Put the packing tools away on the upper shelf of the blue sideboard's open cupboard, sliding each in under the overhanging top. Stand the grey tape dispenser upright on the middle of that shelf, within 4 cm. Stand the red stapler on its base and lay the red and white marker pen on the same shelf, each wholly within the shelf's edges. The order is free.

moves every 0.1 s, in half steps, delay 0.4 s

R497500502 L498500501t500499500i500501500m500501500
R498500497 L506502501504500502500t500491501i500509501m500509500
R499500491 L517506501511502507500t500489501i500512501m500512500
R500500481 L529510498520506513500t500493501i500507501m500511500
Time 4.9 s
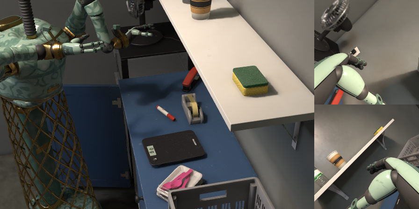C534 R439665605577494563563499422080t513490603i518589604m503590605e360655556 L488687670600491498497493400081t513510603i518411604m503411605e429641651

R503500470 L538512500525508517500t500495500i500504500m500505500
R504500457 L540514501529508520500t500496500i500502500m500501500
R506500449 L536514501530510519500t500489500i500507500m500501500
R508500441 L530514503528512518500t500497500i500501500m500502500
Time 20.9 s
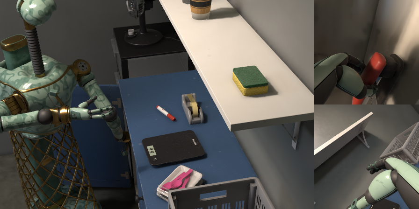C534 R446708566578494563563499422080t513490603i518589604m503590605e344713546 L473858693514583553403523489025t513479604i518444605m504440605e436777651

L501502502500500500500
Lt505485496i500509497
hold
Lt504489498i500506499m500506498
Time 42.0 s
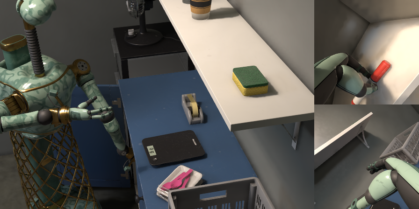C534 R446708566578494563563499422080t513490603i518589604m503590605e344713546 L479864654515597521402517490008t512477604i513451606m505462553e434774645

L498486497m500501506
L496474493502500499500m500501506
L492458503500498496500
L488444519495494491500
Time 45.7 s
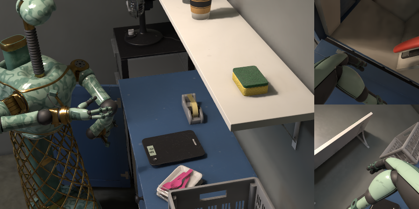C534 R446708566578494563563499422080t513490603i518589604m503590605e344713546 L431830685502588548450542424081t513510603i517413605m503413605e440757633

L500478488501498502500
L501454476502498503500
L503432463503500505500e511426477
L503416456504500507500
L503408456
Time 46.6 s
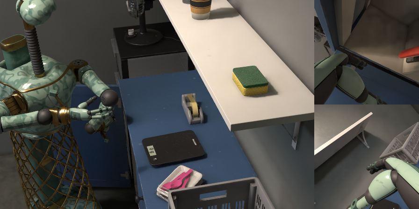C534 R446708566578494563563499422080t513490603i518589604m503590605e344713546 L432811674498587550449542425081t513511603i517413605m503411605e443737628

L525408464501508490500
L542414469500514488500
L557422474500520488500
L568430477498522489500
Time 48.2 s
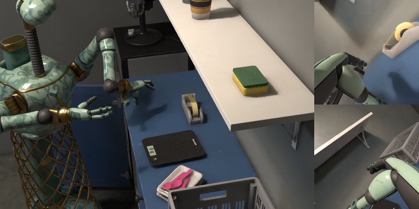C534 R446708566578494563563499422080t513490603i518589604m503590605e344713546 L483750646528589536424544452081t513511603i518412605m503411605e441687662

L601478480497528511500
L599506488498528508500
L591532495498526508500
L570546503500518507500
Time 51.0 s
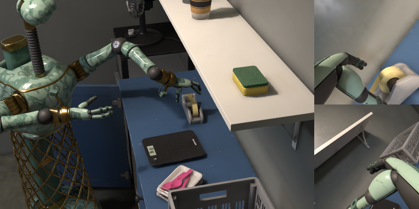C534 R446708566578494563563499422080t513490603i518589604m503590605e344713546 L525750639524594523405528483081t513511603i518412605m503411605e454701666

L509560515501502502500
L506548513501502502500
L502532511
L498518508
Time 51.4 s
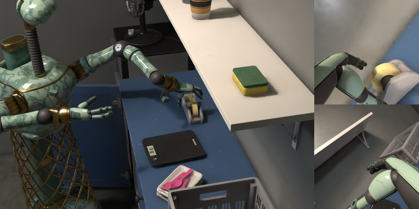C534 R446708566578494563563499422080t513490603i518589604m503590605e344713546 L527758640523594523405527484081t513511603i518412605m503411605e457705665

L496508505
hold
hold
L497500502
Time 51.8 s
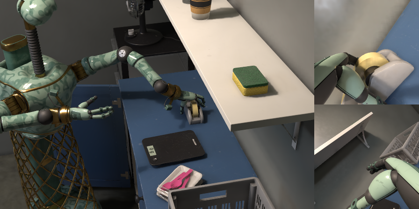C534 R446708566578494563563499422080t513490603i518589604m503590605e344713546 L530769643522595524405526484081t513511603i518412605m503411605e459711664

hold
Li500498499
L495500503
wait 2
Li501497499
hold
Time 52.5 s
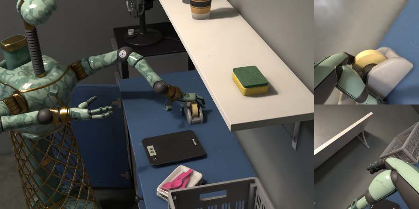C534 R446708566578494563563499422080t513490603i518589604m503590605e344713546 L530770643522595524405526484081t513511603i518412605m503411605e459711664

hold
Li500499500
Li499501500
hold
hold
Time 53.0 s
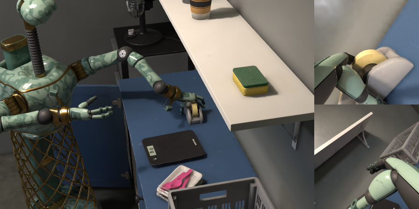C534 R446708566578494563563499422080t513490603i518589604m503590605e344713546 L530770643522595524405526484081t513511603i518410604m503411605e459711665

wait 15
Lt500498501i500501501m500502500
Lt500485501i500514501m500510500
Lt500482501i500516501m500513500
Li500513500m500513500
Lt499500500i500498500m500512500
Lt500497500i500502500m500505500
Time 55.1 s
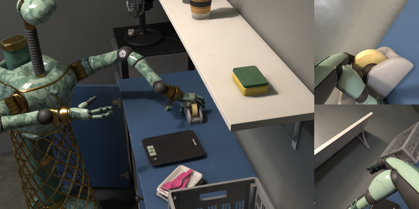C534 R446708566578494563563499422080t513490603i518589604m503590605e344713546 L530770643522595524405526484081t513510603i517411604m503412605e459711665

Lt500485500i500511500m500501500
Lt501472498i500520499m500503499
Lt502466496i500521499m500507500
L496484500m500508499
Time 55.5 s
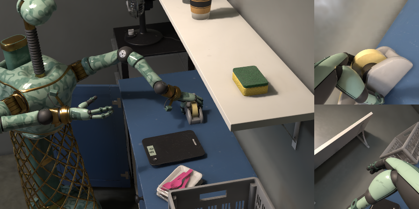C534 R446708566578494563563499422080t513490603i518589604m503590605e344713546 L530770643522595524405526484064t513500604i517422605m503426605e459711665

L496462500t503467495i499521498m500510499
L476440496501498497500t503466495i499519498
L445430487502496499500m500508499
L417442476503494501500
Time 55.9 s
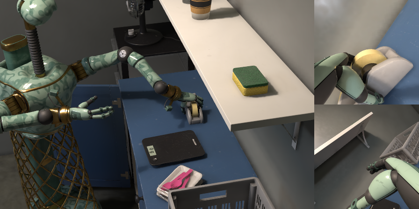C534 R446708566578494563563499422080t513490603i518589604m503590605e344713546 L530770643522595524405526484059t512498604i518426605m503425605e459711665

L399476471501494502500
L394504469500494500500
L395518471502494499500
L394520474500494500500
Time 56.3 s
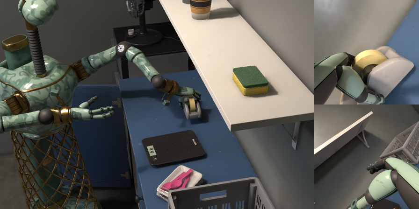C534 R446708566578494563563499422080t513490603i518589604m503590605e343713546 L523760642521595524405526483058t514498605i518428605m503427605e454701667

L393518475500494500500
L390514479
L389508480501496502500
L387502481
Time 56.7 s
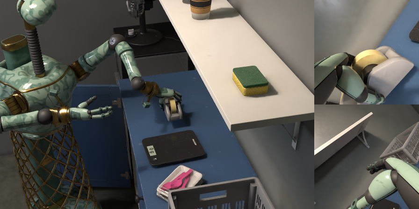C534 R446708566577494563563499422080t513490603i518589604m503590605e344713546 L504760636521594526406526479058t514498605i518428605m503427605e451696664

L388496482498496501500
L388496487
L388500490500498500500t500465494
L393514494500496500500
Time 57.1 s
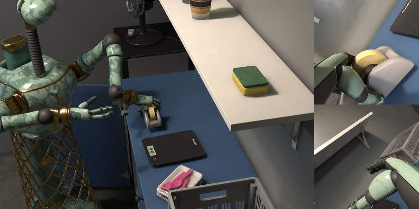C534 R446708566578494563563499422080t513490603i518589604m503590605e344713546 L478764630520594526407527476058t514498605i518428605m503427605e444692655

L400534498499494503500
L418548504500494504500
L441550508500492504500
L468536508
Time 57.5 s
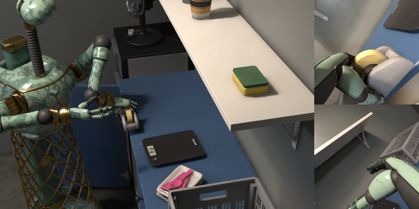C534 R446708566578494563563499422080t513490603i518589604m503590605e344713546 L455765628521594526407528475058t514498605i518428605m503427605e434690645

L487516506501496502500
hold
hold
L497496502
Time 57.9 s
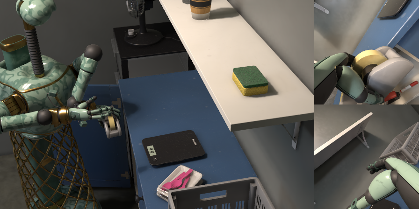C534 R446708566578494563563499422080t513490603i518589604m503590605e344713546 L440775628519594527408526471058t513498604i518428605m503427605e430696634

R498502504 L497500502
R498514504e504516500 L498510501e507514503
R499526503e504530500 L499524503e508528505
R499538503e504542500 L499536503e505538504
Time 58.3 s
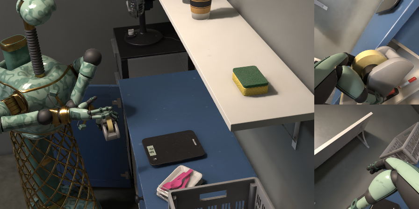C534 R446708566578494563563499422080t513490603i518589604m503590605e344713546 L439776628518594528408526470058t513498604i518428605m503427605e430696633

R499548503e505550497 L499544503e502546499
R499554503e505554497 L498550501e502550496
R498550504e505552497 L498546501e503548498
R498542504e503546498 L499540503e503542501
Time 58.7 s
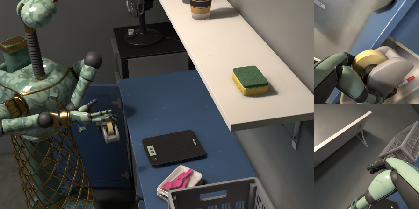C534 R446714566578494563563499422080t513490603i518589604m503590605e344718546 L439782629518594528408526470058t513498604i518428605m503427605e430702633

R498536504e504540500 L499534503e503536505
R500540504e504542500 L499536503e502540503
R500540504e504544500 L499536503e502540503
R499540503e504544500 L498538501e502540503
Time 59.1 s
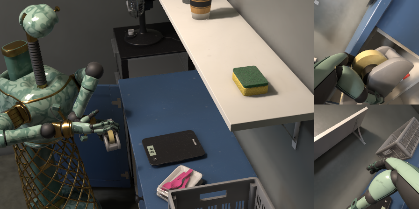C534 R446725566578494563563499422080t513490603i518589604m503590605e344729545 L439793628518594528408526470058t513498604i518428605m503427605e430713632

R497542502e503546498 L498540501e504542502
R498542504e503544498 L498538501e504542502
R499540503e504542500 L499536503e502540503
R499534503e504538502 L498530504e503536508
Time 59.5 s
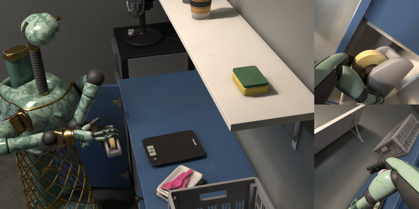C534 R446734566578494563563499422080t513490603i518589604m503590605e344738545 L439802628518594528408526470058t513498604i518428605m503427605e430722632

R499522503e504528502 L498520504e504526510
L498506501
hold
R498500504
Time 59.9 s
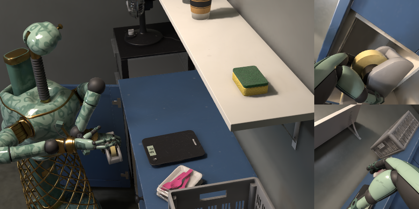C534 R446742566578494563563499422080t513490603i518589604m503590605e344747545 L439810629518594528408526470058t513498604i518428605m503427605e430731632

hold
hold
L508518516501496502500
L518540533501492502500
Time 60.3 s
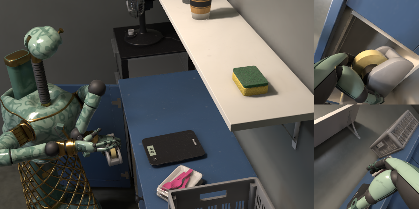C534 R446743566578494563563499422080t513490603i518589604m503590605e344748546 L439812628518594528408526470058t513498604i518428605m503427605e430732633

L526560550501488502500
L529570562500486500500
L527574570500486500500
L523572575501488497500
L517566581501490494500t502466495
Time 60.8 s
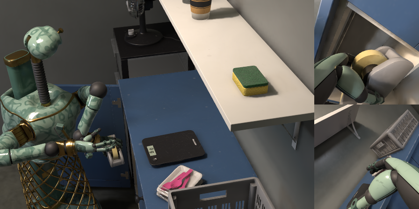C534 R446743566578494563563499422080t513490603i518589604m503590605e344748546 L441816632516594529409526467058t513498604i518428605m503427605e432735632

L509558586503494493500e534588502
L503552592504500491500e532594506
Re506504499 L502546598502506487500e515606505
L504534601501514483500
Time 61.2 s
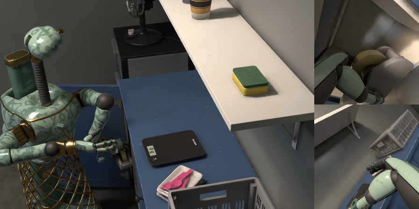C534 R446743566578494563563499422080t513490603i518589604m503590605e344748546 L447835648514594531414527458058t513498604i518428605m503427605e439752627

L508524601500520481500
L514510588501526483500
L518496571503532486500
L520486551504534491500
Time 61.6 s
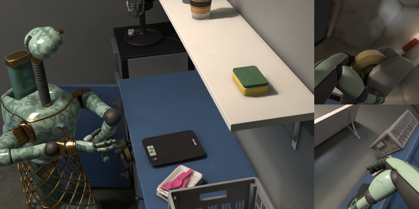C534 R446743566578494563563499422080t513490603i518589604m503590605e344749546 L449846669522592531415534460058t514498605i518428605m503427605e443775628

L523478537504536495500e483552525
L531472528506536499500
L539470521508536502500
L551466518509536504500
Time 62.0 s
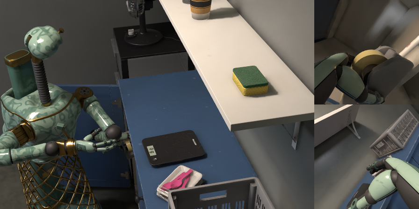C534 R446743566578494563563499422080t513490603i518589604m503590605e344749546 L453849686538589525413544478058t514498605i518428605m503427605e440796636

L561466514509536504500
L567474510509534506500
L573484504505534509500
L576492493502534511500
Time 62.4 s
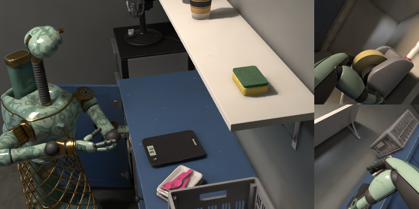C534 R446743566578494563563499422080t513490603i518589604m503590605e344749546 L462844691544588517410543505058t514498605i518428605m503427605e440802641

L577498483501534513500
L583508470501532513500
L585518459503528512500t500465494
L582530449504522510500
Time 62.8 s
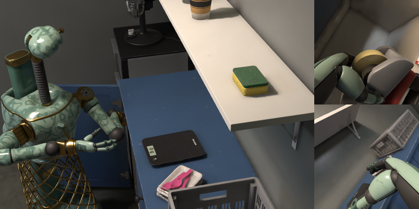C534 R446744566578494563563499422080t513490603i518589604m503590605e344749546 L477840693541591509412536530058t514498605i518428605m503427605e444802647

L574540445504514502500
L556546449501508497500
L536548459500504496500
L517546478t501466495
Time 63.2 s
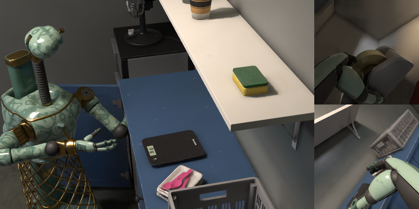C534 R446744566578494563563499422080t513490603i518589604m503590605e344749546 L495845686531595502418526550058t513498604i518428605m503427605e448800649

L504538491e490522514
L497528499e490520514
L494518501e495512510
Le499504506
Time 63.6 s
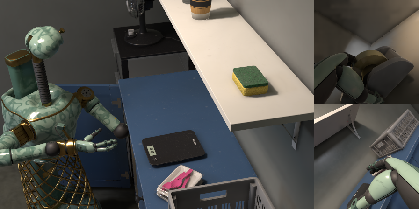C534 R446744566578494563563499422080t513490603i518589604m503590605e344749546 L506856676531595501421525556058t513498604i518428605m503427605e447801650

hold
L498504501t505467495
L498504501
L498506501499500498500t504475498i499515499m500507499
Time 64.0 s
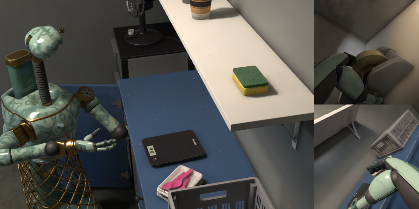C534 R445743566578494563563499422080t513490603i518589604m503590605e344749545 L506862676532595502421526555058t511498604i518428605m503426605e446804652

Lt501491500i500505500m500503500
L498504501t500501500i500499500m500499500
Lt500502500i500499500m500498500
Lt500503500i500498500m500497500
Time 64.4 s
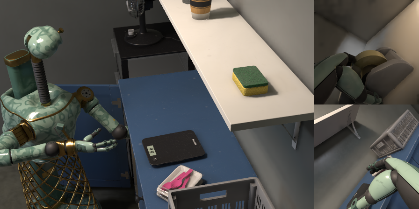C534 R446743566578494563563499422080t513490603i518589604m503590605e344749545 L506862676532595502421525555059t510497604i518427605m503425605e446804652

Lt500504500i500497500m500496500
L498496501t502509499i500487500m500489500
L496480500502500499500t502510499i500487499m500489500
L493458500501502497500t503507499
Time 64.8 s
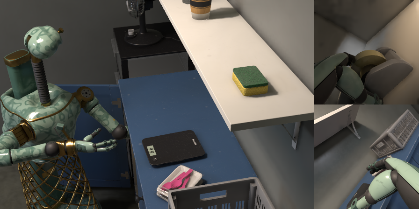C534 R446744566578494563563499422080t513490603i518589604m503590605e344749545 L506862676532595502421526555064t510500604i518424605m503423605e445804652

L486430500500502496500m500496500
L477410500500500493500i500499500
L458412507496494486500
L441428518492488479500
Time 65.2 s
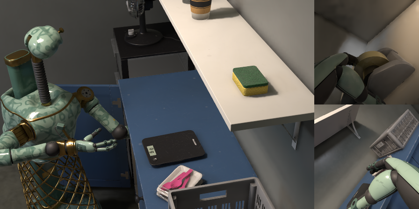C534 R446743566578494563563499422080t513490603i518589604m503590605e344749545 L505858676533594502421526556081t511510603i518412605m503412605e446803650

L436452526487484475500e488506489
L439476531484478477500
L442494531483474480500
L446502527484472482500
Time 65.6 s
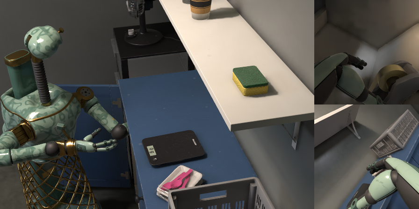C534 R446743566578494563563499422080t513490603i518589604m503590605e344749545 L497840678542591501422535552081t513511603i518411604m503410605e446797643

L450508522485470483500
L452512518486468485500e488506491
L452512511487468487500e475512483
L451514504487470487500e472512477
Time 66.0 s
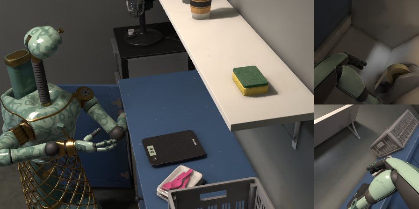C534 R446743566578494563563499422080t513490603i518589604m503590605e344749545 L485837684556583500422553532081t513511603i518411604m503410605e444800643

L450514498488470484500
L450514491488468484500
L453512482489468486500
L456510475492468486500
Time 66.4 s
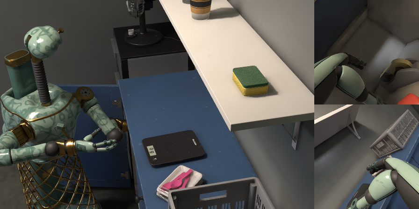C534 R446744566578494563563499422080t513490603i518589604m503590605e344749546 L475839686564576506423564507081t513511603i518411604m503410605e440802641

L460504466493466488500
L465498458494466490500e504454469
L469490446494466494500e509438466
L472480435496464500500e508424464
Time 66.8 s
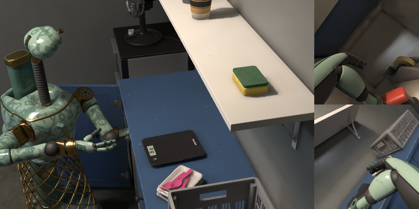C534 R446743566578494563563499422080t513490603i518589604m503590605e344749546 L466841684570570515431571487081t513511603i518411604m503410605e438801637

L474464424494468506500e509404466
L477450418493474511500
L480438418494482513500
L483434423495490510500
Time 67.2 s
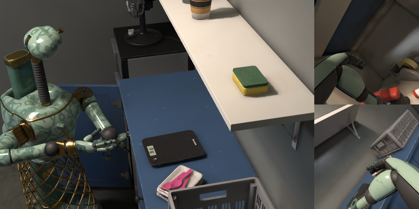C534 R446744566578494563563499422080t513490603i518589604m503590605e344749546 L457839672566567533443574465081t513511603i518411604m503410605e438787628

L488440439495496508500
L491450456496500505500
L496472479
L500490496
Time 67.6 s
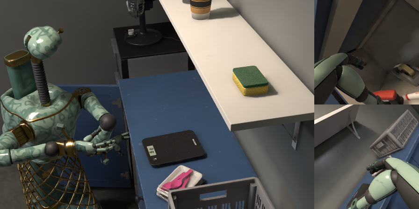C534 R446744566578494563563499422080t513490603i518589604m503590605e344749546 L452826654554574540443567453081t513511603i518411604m503410605e438764624

hold
L501502502498500501500
hold
hold
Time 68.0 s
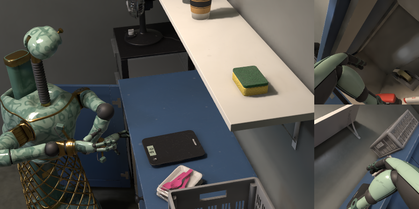C534 R446743566578494563563499422080t513490603i518589604m503590605e344749546 L451820648553576538442565451081t513511603i518411604m503410605e437756625

hold
hold
L501500502
L503500501
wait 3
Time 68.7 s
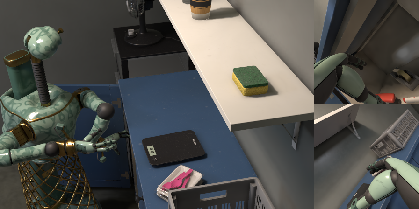C534 R446743566578494563563499422080t513490603i518589604m503590605e344749546 L451820648552576538441564451081t513511603i518411604m503410605e438756625

hold
hold
hold
hold
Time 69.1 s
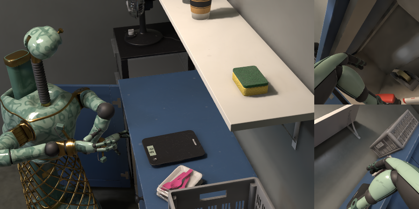C534 R446743566578494563563499422080t513490603i518589604m503590605e344749546 L451820648552576538441564451081t513511603i518411604m503410605e438755625

hold
hold
hold
hold
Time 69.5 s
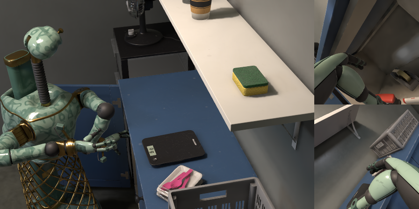C534 R446743566578494563563499422080t513490603i518589604m503590605e344749546 L451820648552576538441564451081t513511603i518411604m503410605e438755625

hold
hold
hold
hold
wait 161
done
